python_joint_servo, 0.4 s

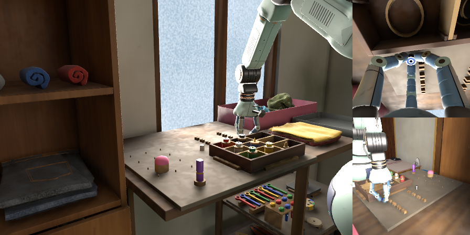R joints 34 42 97 8 34 -72, 419 -301 30, 1 -1 -100, 85 52 1, 15, tips 0 -15 146, 13 8 146, -15 8 146. Torso joints 277. Base. Camera 1 731 366, 57 -79 -23, -81 -59 -2
arm.servo_j([0.595, 0.730, 1.694, 0.140, 0.596, -1.252])
arm.gripper.move(0.015)
arm.move_thumb(0.000, -0.015, 0.146)
arm.move_index(0.013, 0.008, 0.146)
arm.move_middle(-0.015, 0.008, 0.146)
torso.move(0.277)
base.move(0.000, 0.000, 0.000)

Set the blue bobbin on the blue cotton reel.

arm.servo_j([0.582, 0.554, 1.808, 0.126, 0.659, -1.264])
arm.gripper.move(0.000)
arm.move_thumb(0.000, -0.007, 0.142)
arm.move_index(0.003, 0.001, 0.140)
arm.move_middle(-0.005, 0.003, 0.141)
